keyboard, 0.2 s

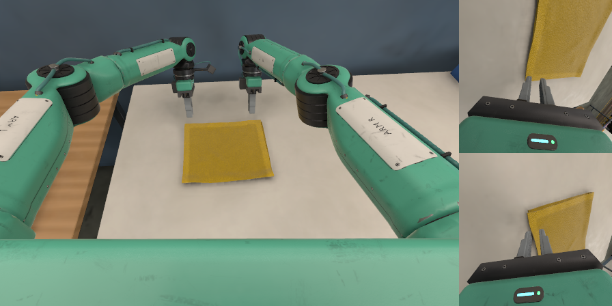R 82 604 576, 3 89 -46, 6 -46 -89, 17. L -143 596 550, 4 89 -45, 7 -45 -89, 18. Base. Head 0 57. Camera 665, 0 84 54, 100 0 0

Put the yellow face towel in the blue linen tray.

R> a1 r10 s4 i3 q6 j1 z11 L> d4 r8 s18 i3 q5 j1 z10
